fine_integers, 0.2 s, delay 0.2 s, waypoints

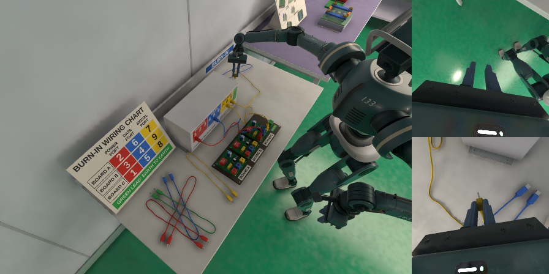R 410 -562 69, 15 42 -89, 95 -31 1, 13. L 382 374 228, 7 -5 -100, -64 -77 -1, 22. Base. Camera 833 524 1055, -12 -55 -82, -98 21 1
41034,-56174,6927,-22850,-16585,-5462,1292,38212,37435,22839,29343,-10529,1229,2233,0,0,0

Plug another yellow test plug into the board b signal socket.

36608,-48087,13927,-21885,-18668,-4050,0,38182,37470,22881,29342,-10529,1237,2233,14,20,0
